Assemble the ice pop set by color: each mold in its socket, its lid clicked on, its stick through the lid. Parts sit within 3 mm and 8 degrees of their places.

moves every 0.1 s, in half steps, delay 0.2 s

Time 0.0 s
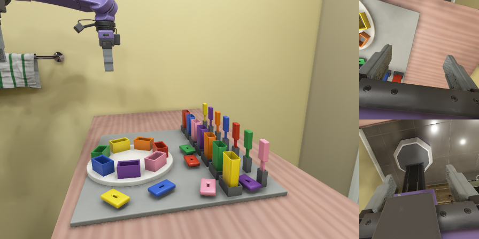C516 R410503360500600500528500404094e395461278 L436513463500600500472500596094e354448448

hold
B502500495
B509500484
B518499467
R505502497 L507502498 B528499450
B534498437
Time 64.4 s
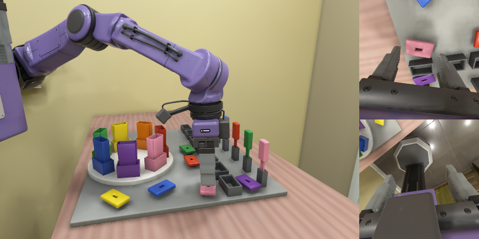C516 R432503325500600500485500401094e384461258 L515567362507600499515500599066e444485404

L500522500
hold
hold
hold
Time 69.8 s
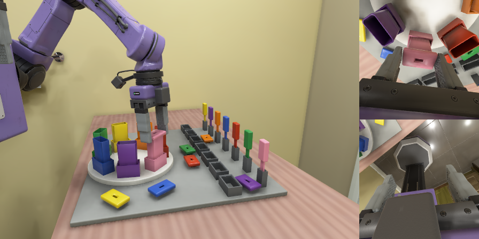C516 R432503325500600500485500401094e384461258 L484549385507600497552499586060e424453434

L507456450512518516500
L514506427514522518506
L519558416515524521500
L520584418514524518500
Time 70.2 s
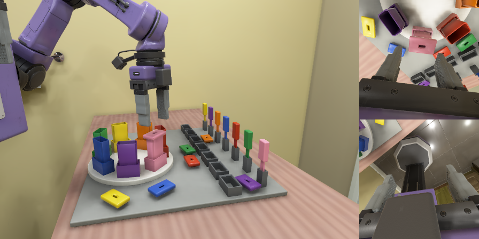C516 R432503326500600500485500401094e384461258 L485538381500600501558499582060e426454428

L516592428514524518500
L511590439512520516500
L509578453511516511500
L506564469507510506500
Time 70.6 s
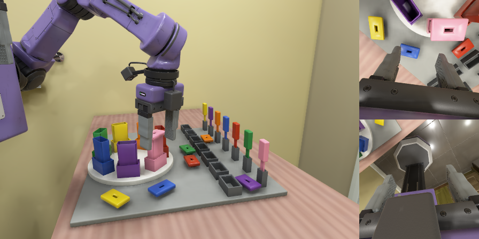C516 R432503325500600500485500401094e384461258 L488552367489599510569500573066e437468412

L505540483
L502520494500502500500
hold
hold
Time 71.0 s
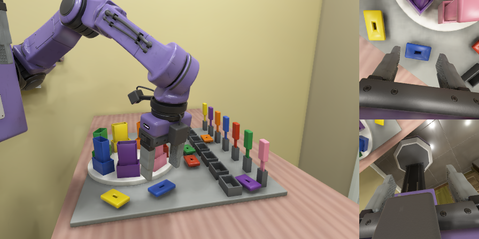C516 R432503325500600500485500401094e384461258 L489562361486598515573500568066e440476406

hold
L502520501
L502542501
L500556500
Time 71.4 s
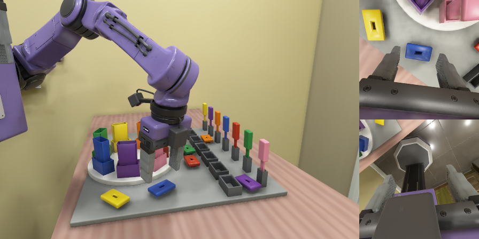C516 R432503325500600500485500401094e384461258 L489562361486598515573500568066e440476406

L500554500
L500536500
L500522500
hold
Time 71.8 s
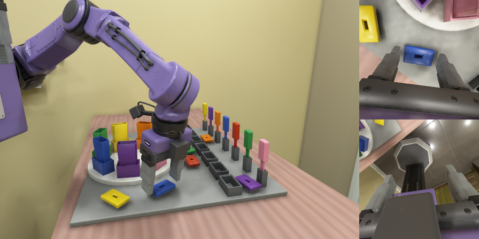C516 R432503325500600500485500401094e384461258 L489571361486598515573500568066e442481405

hold
hold
L499500502500500500477
hold
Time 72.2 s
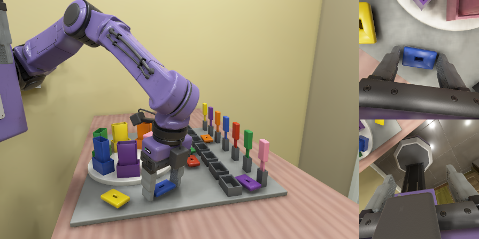C516 R432503325500600500485500401094e384461258 L489572361486598515573500568066e442481404

hold
hold
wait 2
L500478500500504500500
L498452501500512500500e492476512
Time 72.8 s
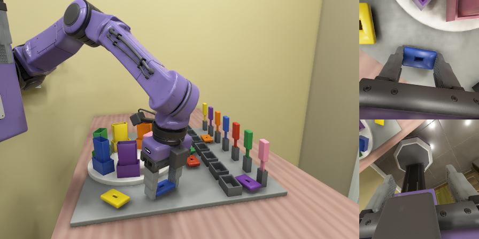C516 R432503325500600500485500401094e384461258 L489572361486598515573500568054e442481404

L490422506500532500500e485456523
L478406513500554500500e478440534
L463402521500570500500e469428545
L451406528502578501500
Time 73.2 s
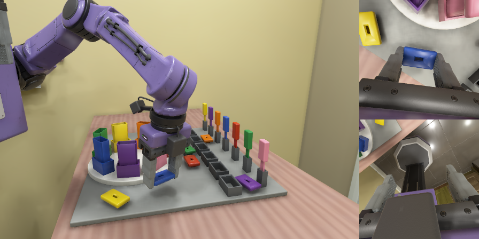C516 R432503325500600500485500401094e384461258 L488562362489598517583500556054e440475408

L439418535502580501500
L429428541502580501500
L422440543501580502500
L415448545501578502500e458452592
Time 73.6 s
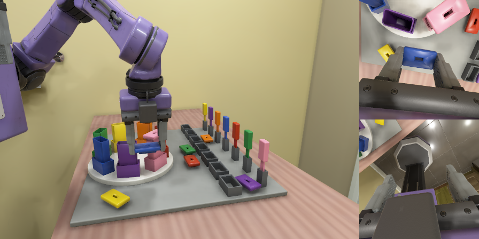C516 R432503325500600500485500401094e384461258 L479547367498598520599499513054e433461418

L411458546501578502500e461464597
L408468548501578502500e462476602
L408488548501580502500e469488597
L413510545501576502500e480502590
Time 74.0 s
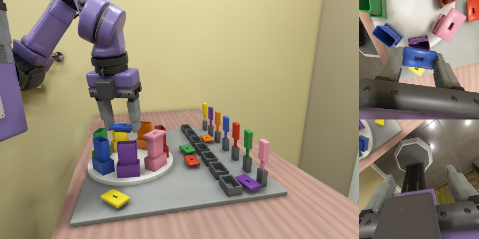C516 R432503325500600500485500401094e384461257 L464539375507598519594499467054e426454435

L435534532501562502500
L459550520499544502500
L481542507500524500500
hold
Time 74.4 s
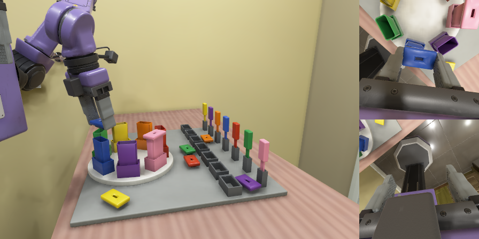C516 R432503326500600500485500401094e384461257 L452543381514598516574500433054e424455447

hold
hold
hold
L502508501499500502500
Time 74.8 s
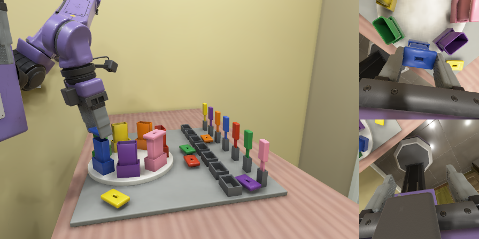C516 R432503325500600500485500401094e384461257 L451546382515598515571500430054e425456447

L502516501
L502524501
L500524500
L500526500
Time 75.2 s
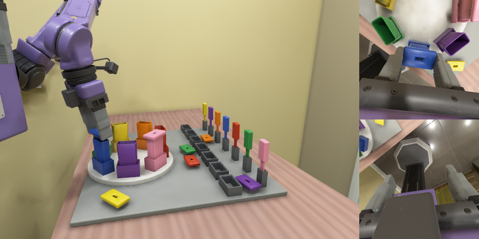C516 R432503325500600500485500401094e384461257 L451548382514598515571501430054e426457447

L500526500
L499530502
L501538502
hold
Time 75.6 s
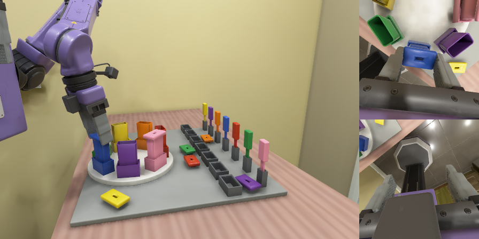C516 R431503325500600500485500401094e384461257 L451550382515598515571500430054e427457446

hold
hold
L501520502
L501506502e502506507
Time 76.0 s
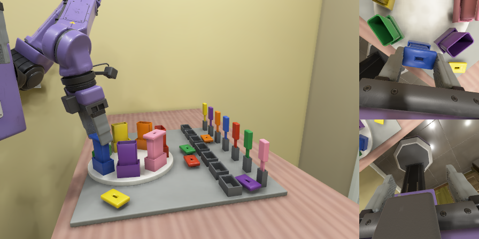C516 R431503325500600500485500401094e384461257 L451550381515598515571500430054e427457445

L501502502e502506507
L499502502499500502510
L500500500500500500506
hold
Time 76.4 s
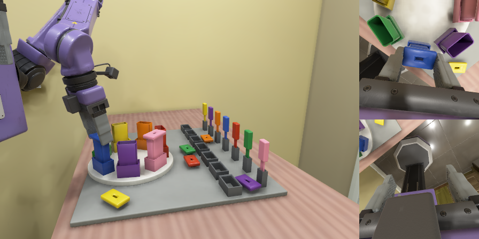C516 R432503325500600500485500401094e384461258 L451550382514598515571501430064e427458446

hold
L500500500
hold
hold
hold
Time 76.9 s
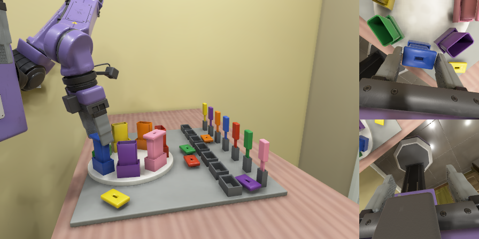C516 R432503325500600500485500401094e384461258 L451550382514598515571500430060e427457446

L500476500
L504452501
L522430504500506500500
L545428510499512502500
L582452518499522502500e514526533
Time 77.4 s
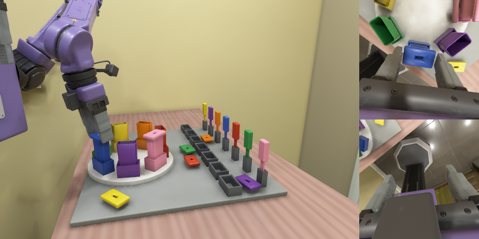C516 R432503325500600500485500401094e384461258 L452545382514598515571500430060e424456448

L611484526497530503506
L630514531497534503500
L636526533497536503500
L636530533499536502500
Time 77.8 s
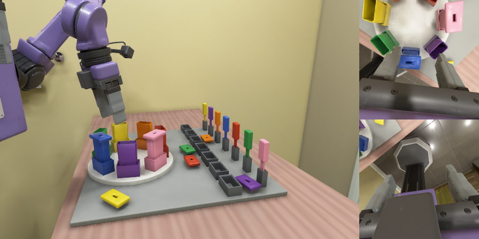C516 R432503325500600500485500401094e384461257 L465538385514598512561500421066e428462454

L635532530498538501500e550568505
L631538529498538501500e550570499
L627548528498536501500e550572493
L609568526498532501500e545570487
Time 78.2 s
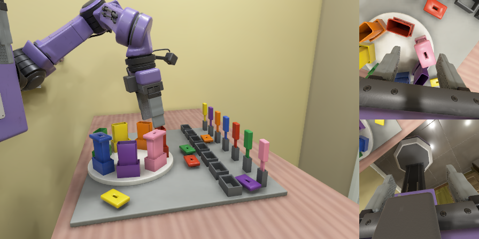C516 R432503325500600500485500401094e384461258 L489542390514599507543501410066e437473455

L584584519499526502500e539568486
L549588509498518499500
L522578504
L504550499
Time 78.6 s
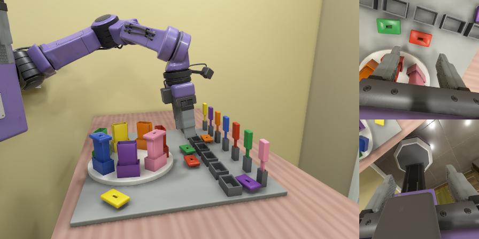C516 R432503325500600500485500401094e384461258 L506554394512599504526500403066e444485452

L498524499501500498500
hold
hold
L501500498
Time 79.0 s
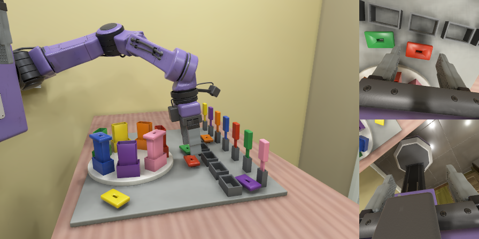C516 R432503325500600500485500401094e384461258 L508562395513599503523500403066e445487452

L501504498
L500522500
L500542500
L500554500
